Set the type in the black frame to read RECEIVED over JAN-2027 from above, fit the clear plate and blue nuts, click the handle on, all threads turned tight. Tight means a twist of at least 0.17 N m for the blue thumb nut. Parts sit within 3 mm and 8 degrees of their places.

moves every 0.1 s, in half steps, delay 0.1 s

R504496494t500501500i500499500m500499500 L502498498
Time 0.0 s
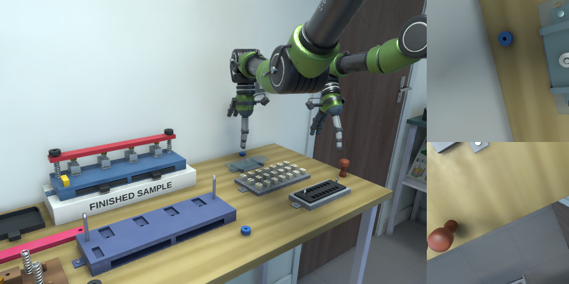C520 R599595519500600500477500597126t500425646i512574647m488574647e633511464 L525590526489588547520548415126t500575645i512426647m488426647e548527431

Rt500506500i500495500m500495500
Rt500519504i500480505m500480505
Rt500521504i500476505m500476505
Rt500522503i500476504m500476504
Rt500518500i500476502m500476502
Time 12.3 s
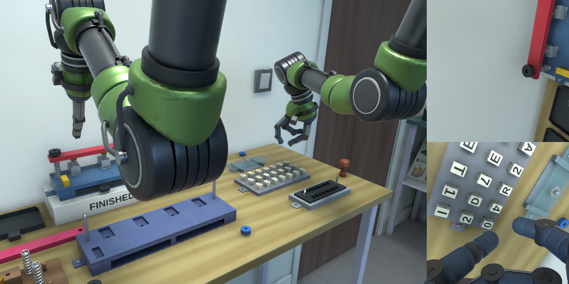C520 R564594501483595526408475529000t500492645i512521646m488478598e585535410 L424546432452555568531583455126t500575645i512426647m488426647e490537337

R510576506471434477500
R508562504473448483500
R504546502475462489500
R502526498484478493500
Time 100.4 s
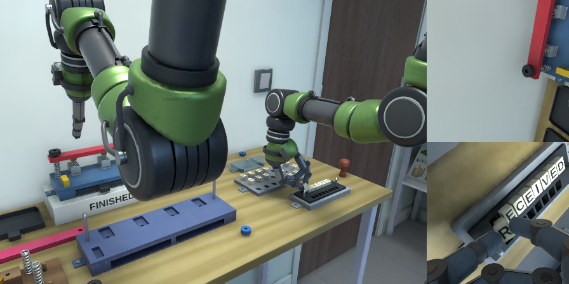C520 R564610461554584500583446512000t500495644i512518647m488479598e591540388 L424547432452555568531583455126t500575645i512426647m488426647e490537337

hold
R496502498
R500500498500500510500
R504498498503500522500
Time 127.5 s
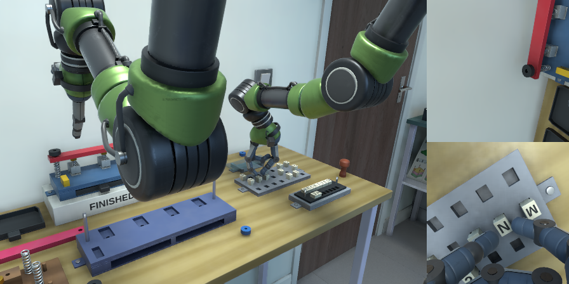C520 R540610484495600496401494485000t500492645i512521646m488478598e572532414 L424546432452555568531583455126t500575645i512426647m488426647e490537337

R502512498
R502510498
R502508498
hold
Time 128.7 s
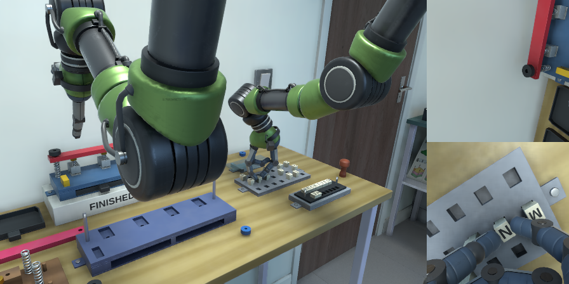C520 R540613484495600496401494484000t500494644i512520647m488478598e572531415 L424546432452555568531583455126t500575645i512426647m488426647e490537337

Rt500505497i500494497
Ri500493497
Rt500505498i500492497
Rt500505499i500491497
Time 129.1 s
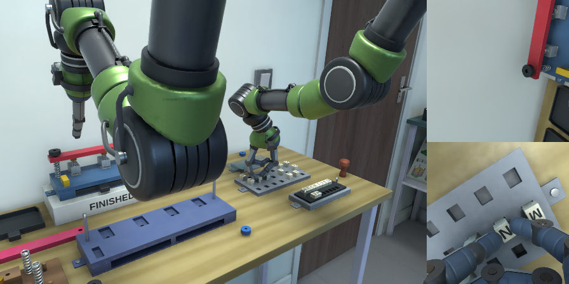C520 R540613484495600496401494485000t500495643i512519646m488478598e572531415 L424546432452555568531583455126t500575645i512426647m488426647e490537337

hold
hold
hold
R502472498
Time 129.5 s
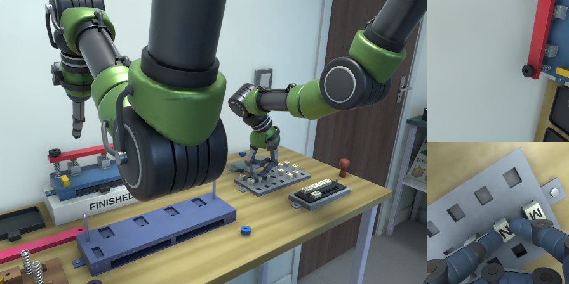C520 R540613484495600496401494485000t500496644i512519646m488478598e572531415 L424546432452555568531583455126t500575645i512426647m488426647e490537337

R502448498500502502500
R508436496500502504500
R516444489500502508500
R537464478501500514500
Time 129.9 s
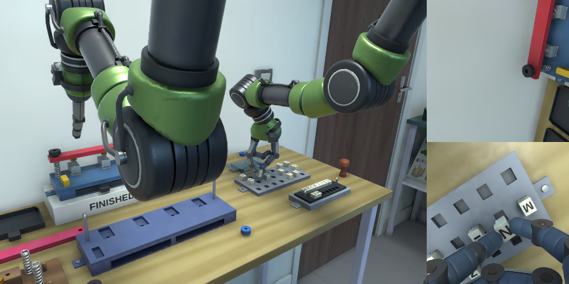C520 R541606484493600496401493485000t500496644i512519646m488478598e573532413 L424547432452555568531583455126t500575645i512426647m488426647e490537337

R561480467499502522500
R586492456499502528500
R606496445500502532500
R617498438502502536500
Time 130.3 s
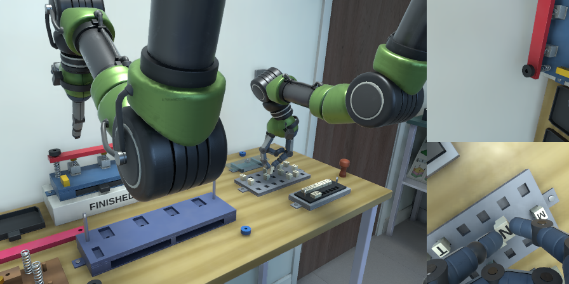C520 R550602479481598496403480486000t500496644i512519646m488479598e582537404 L424547432452555568531583455126t500575645i512426647m488426647e490537337

R623500434502504538500
R621500434502504536500
R613500439502504534500
R600506447501502530500
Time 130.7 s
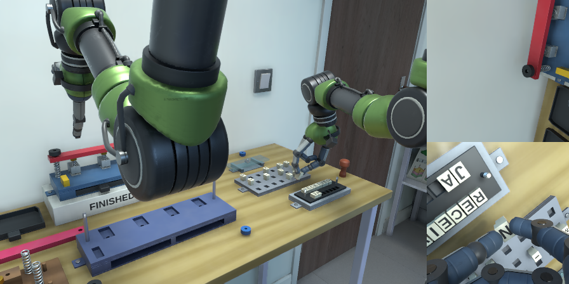C520 R570602469460592497409460488000t500496644i512519646m488479598e593540386 L424546432452555568531584455126t500575645i512426647m488426647e490537337

R582514456501502528500
R555522469501502520500
R531526483501502512500
R514522489
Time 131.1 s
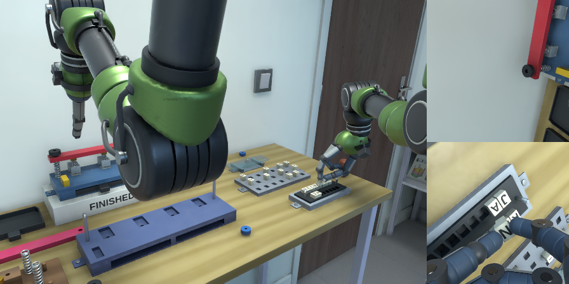C520 R582605462447585498416447489000t500496644i512519646m488479598e594540376 L424546432452555568531583455126t500575645i512426647m488426647e490537338

hold
hold
R502500498
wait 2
R502504498506502494500
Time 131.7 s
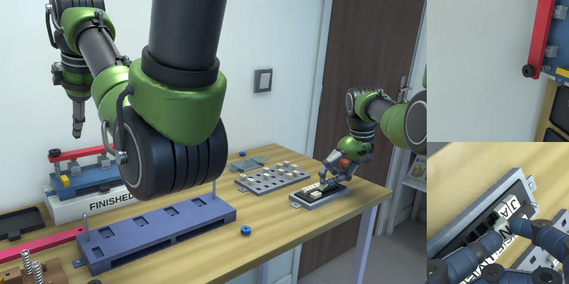C520 R583607462446584498416446489000t500496644i512519646m488479598e594540375 L424546432452555568531583455126t500575645i512426647m488426647e490537338

R500510498511504487500
R500514496511504487500
R500512496
R502510498
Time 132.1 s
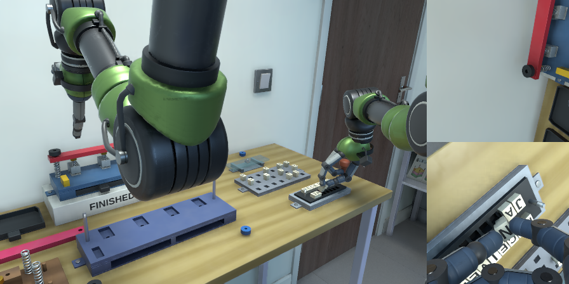C520 R584609462450587502414451488000t500496644i512519646m488479598e594540373 L424546432452555568531583455126t500575645i512426647m488426647e490537338

R502506498
R504504500
R506502498
R502500498500500490500
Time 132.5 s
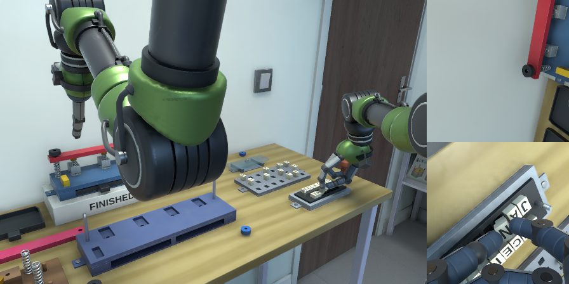C520 R584610461451587504413452488000t500496644i512519646m488479598e594540372 L424546432452555568531583455126t500575645i512426647m488426647e490537338

R498498498497500478500
R492498500494500464500
R488498501492500456500
R484500503492500452500
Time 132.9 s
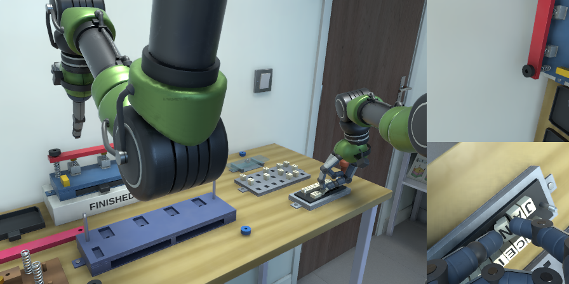C520 R584610461460592502409461489000t500496644i512519646m488479598e595540373 L424546432452555568531584455126t500575645i512426647m488426647e490537338

R482500503492500452500
R486500503494500466500
hold
R498498498498500494500
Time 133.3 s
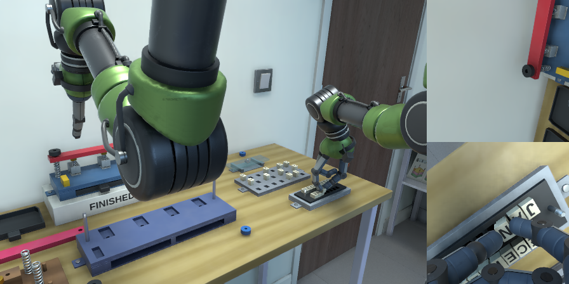C520 R582611462485599498402485490000t500496644i512519646m488479598e595540379 L424547432452555568531583455126t500575645i512426647m488426647e490537338

hold
hold
hold
hold
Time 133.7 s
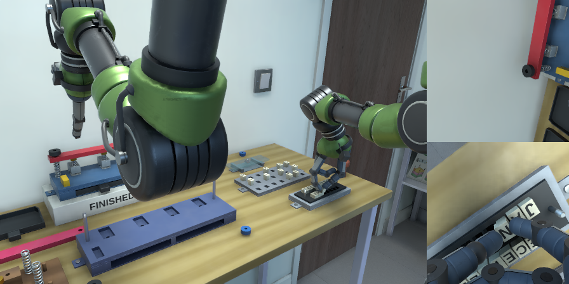C520 R581611462488599497401488490000t500496644i512519646m488479598e595540380 L424546432452555568531584455126t500575645i512426647m488426647e490537337

hold
R500502498
hold
hold
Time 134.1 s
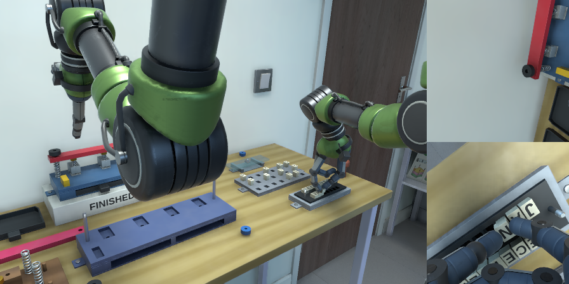C520 R581611462488599497401488490000t500496644i512519646m488479598e595540380 L424547432452555568531583455126t500575645i512426647m488426647e490537338

hold
Rt500495501i500502500
Rt500492502i500504500
Rt500490502i500505500
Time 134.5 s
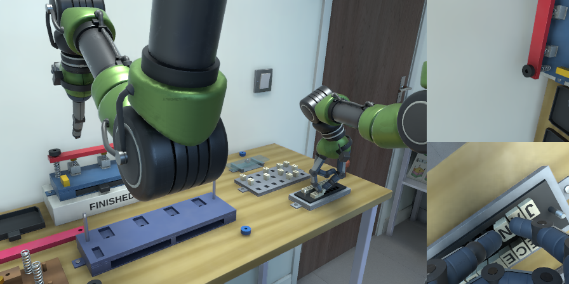C520 R581611462488599497401488490000t500494644i512519646m488478598e595540380 L424546432452555568531583455126t500575645i512426647m488426647e490537337

Rt500495501
Rt500502500i500501500
Rt500505499i500499500
Rt500505499i500498500
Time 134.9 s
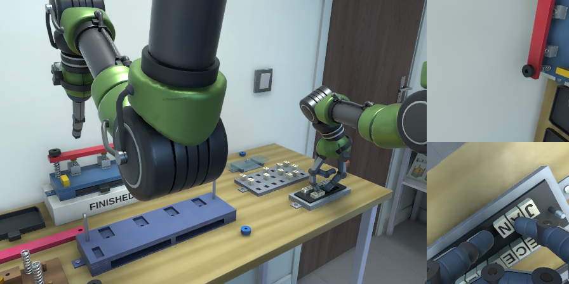C520 R581611462488599497401487490000t500488646i512523646m488478598e595540380 L424546432452555568531583455126t500575645i512426647m488426647e490537337

hold
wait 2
R496486502
R488474509500500498500
R467472524500498498500
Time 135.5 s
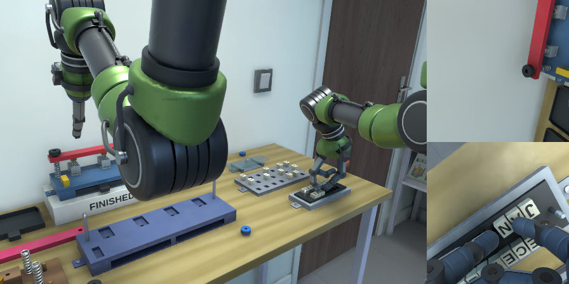C520 R581611462488599497401487490000t500492645i512521646m488478598e595540380 L424546432452555568531583455126t500575645i512426647m488426647e490537337

R444480543500496496500
R419490562500496496500
R401496575500496496500
R392498583500496496500
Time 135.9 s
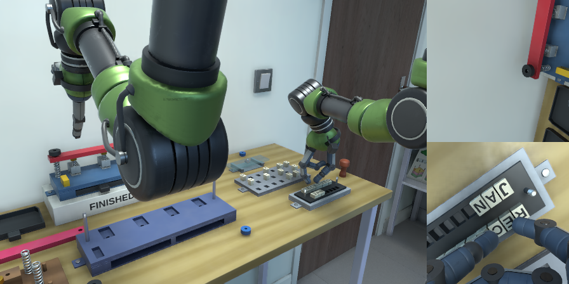C520 R574607468490599497401489488000t500492645i512521646m488478598e592540387 L424546432452555568531584455126t500575645i512426647m488426647e490537338

R390498583500496496500
R398500577500496496500
R411504566500496496500
R436512549
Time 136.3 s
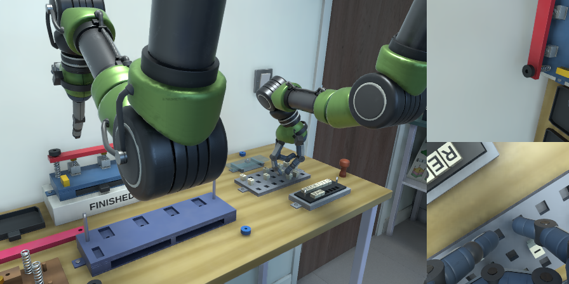C520 R556607482493600496401492486000t500492645i512521646m488478598e582536406 L424547432452555568531583455126t500575645i512426647m488426647e490537337

R459518530500498498500
R479516513
R492508504
hold
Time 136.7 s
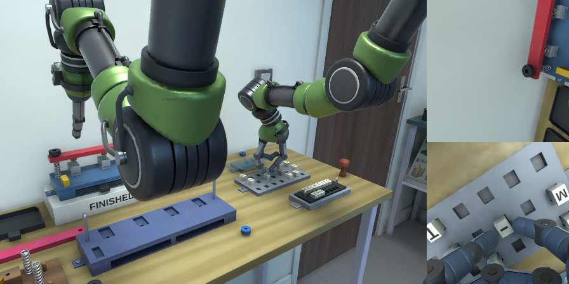C520 R547610489495600495401494485000t500492645i512521646m488478598e575532416 L424547432452555568531583455126t500575645i512426647m488426647e490537337

hold
hold
hold
R502504500
R504508500
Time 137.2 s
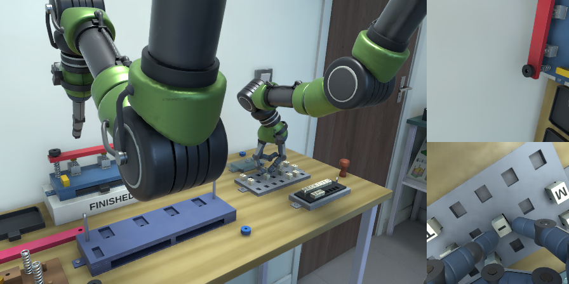C520 R546610489494600496401494485000t500492645i512521646m488478598e574531416 L424546432452555568531583455126t500575645i512426647m488426647e490537337

R504512500
R502512498
R502512498
hold
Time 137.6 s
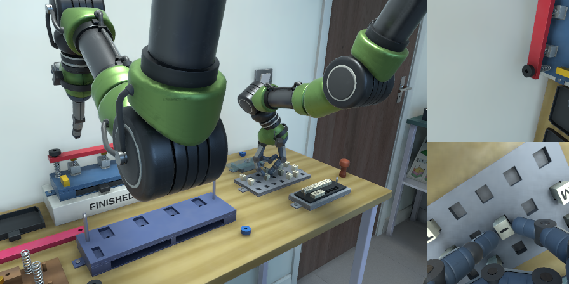C520 R547613489494600495401494485000t500492645i512521646m488478598e574531417 L424546432452555568531583455126t500575645i512426647m488426647e490537337

R502504498
hold
hold
hold
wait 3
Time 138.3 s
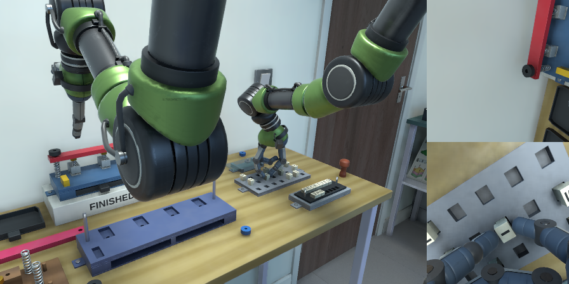C520 R547614489494600496401494485000t500492645i512521646m488478598e574531417 L424546432452555568531583455126t500575645i512426647m488426647e490537337

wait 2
Rt500503498i500497500
hold
Rt500503499
Ri500496500
Rt500504499i500495500
Rt500505499i500493500
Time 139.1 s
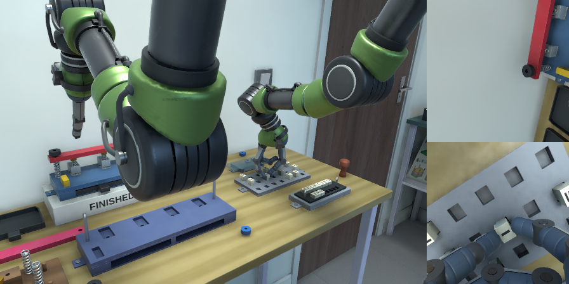C520 R547614489494600495401494485000t500494644i512520647m488478598e574531417 L424546432452555568531583455126t500575645i512426647m488426647e490537337

Ri500492499
Rt500505498i500491498
Ri500490497
hold
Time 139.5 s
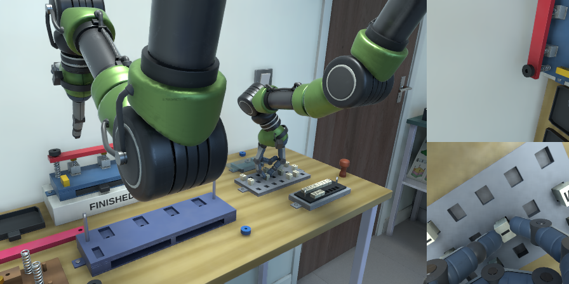C520 R547613489494600496401494485000t500495644i512519648m488478598e574531417 L424546432452555568531583455126t500575645i512426647m488426647e490537337

hold
R502472498
R502448498
R510436494502500504500
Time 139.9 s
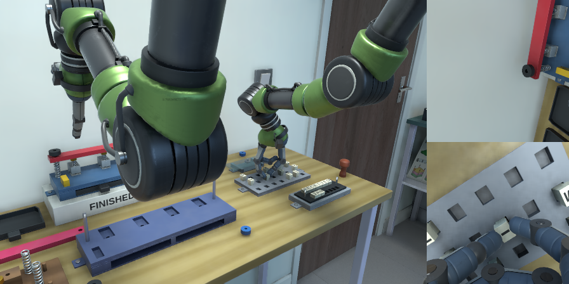C520 R547613489494600495401494485000t500495644i512519648m488478598e574531417 L424547432452555568531583455126t500575645i512426647m488426647e490537337

R521444485500500510500
R547462470501502518500
R572480453501502526500
R601492433502504532500
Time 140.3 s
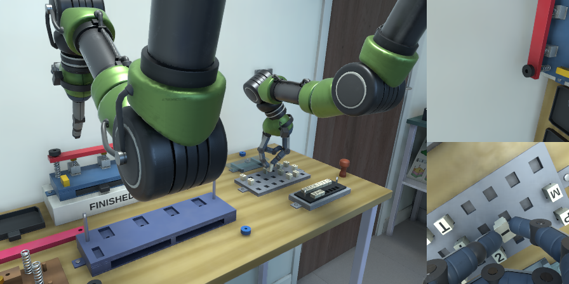C520 R550604487490599496402489485000t500495644i512519648m488478598e579534411 L424547432452555568531583455126t500575645i512426647m488426647e490537337

R620496422502506538500
R630498416502506540500
R630500416504506540500
R614506422504506536500
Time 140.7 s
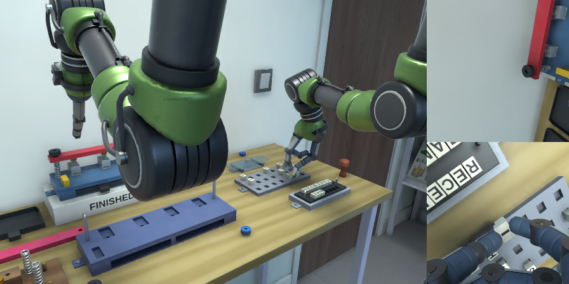C520 R568603476470595497405470488000t500495644i512519648m488478598e591540392 L424546432452555568531584455126t500575645i512426647m488426647e490537337

R595512435504506532500
R566520455503504524500
R539526474503502516500
R517522487
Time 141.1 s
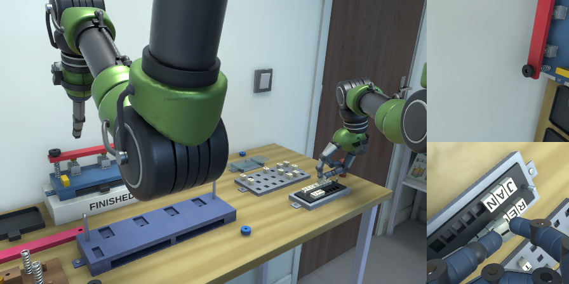C520 R584604465452588500413452490000t500495644i512518648m488478598e594540377 L424546432452555568531584455126t500575645i512426647m488426647e490537338

R508512494
hold
hold
hold
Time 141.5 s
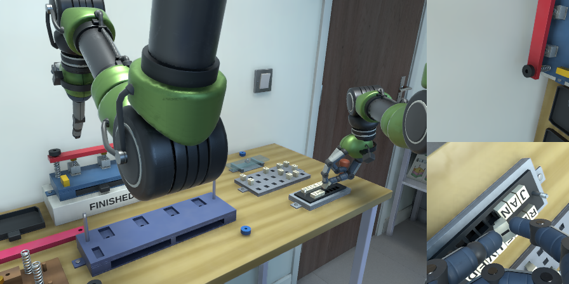C520 R586607464449586501415449490000t500495644i512518648m488478598e594540376 L424546432452555568531583455126t500575645i512426647m488426647e490537338

R502506498500498500500
R502512500502496502500
R502516500
R502516498
R502512498500498500500
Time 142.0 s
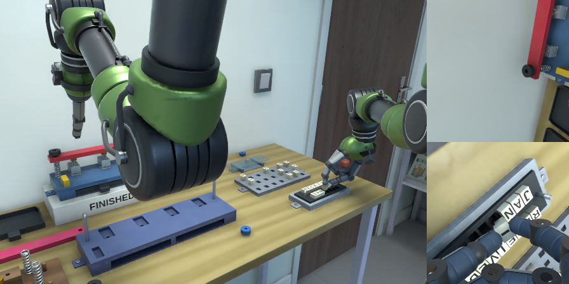C520 R586609464448586500415449488000t500495644i512518648m488478598e594540376 L424546432452555568531583455126t500575645i512426647m488426647e490537338

R504506498
R504504498
R504502498500500498500
R502500498500500490500
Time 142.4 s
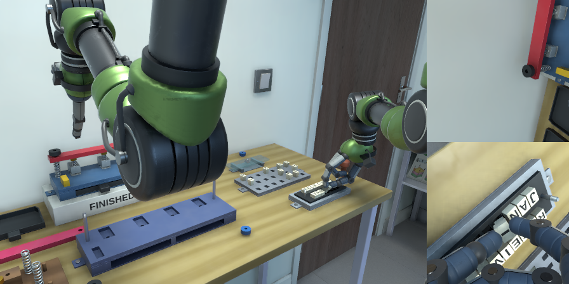C520 R587610464448586500415449487000t500495644i512518648m488478598e594540376 L424546432452555568531583455126t500575645i512426647m488426647e490537338

R498498498497500478500
R492498498494500466500
R488498501492500456500
R484500503492500450500
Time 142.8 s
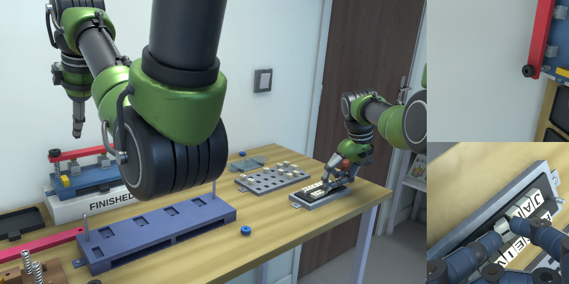C520 R587611464457590499410457488000t500495644i512519648m488478598e594540377 L424546432452555568531583455126t500575645i512426647m488426647e490537338

R484500503492500452500
R488500503494500466500
R494498500497500482500
hold
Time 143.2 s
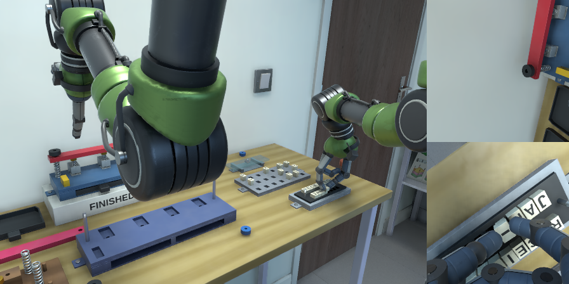C520 R585611464482598494402481490000t500495644i512519648m488478598e594540381 L424547432452555568531583455126t500575645i512426647m488426647e490537338

R500500498500500498500t500500499i500499498
Ri500499497
Rt500501498i500498496
Rt500497500i500501498
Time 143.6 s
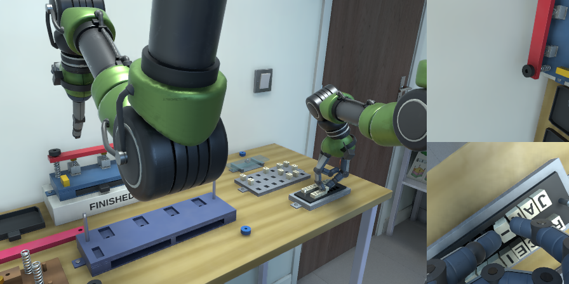C520 R584611464485599494402484490000t500494644i512519647m488478598e594540382 L424546432452555568531584455126t500575645i512426647m488426647e490537337

Rt500495502i500501501
Rt500493503i500502503
Rt500496503
Rt500501501i500500501
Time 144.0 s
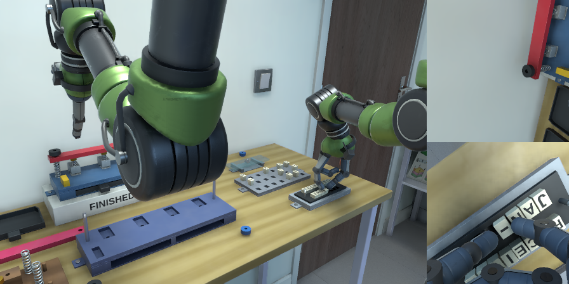C520 R584611464485599494402484490000t500490645i512521646m488478598e594540382 L424547432452555568531583455126t500575645i512426647m488426647e490537338

Rt500503499
Rt500504499i500499499
R502498498
hold
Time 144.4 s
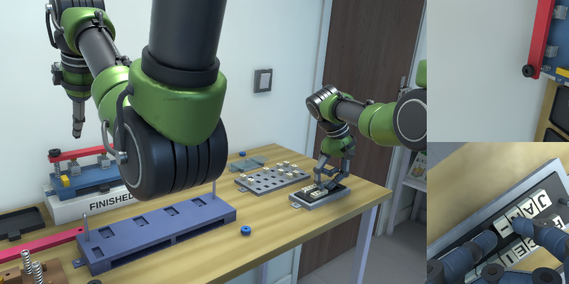C520 R584611464485599494402484490000t500491645i512521647m488478598e594540382 L424546432452555568531583455126t500575645i512426647m488426647e490537337

hold
R500484498504506500500
R498472498506516502500i500501500
R492472502510530504500
R488480507512544505500
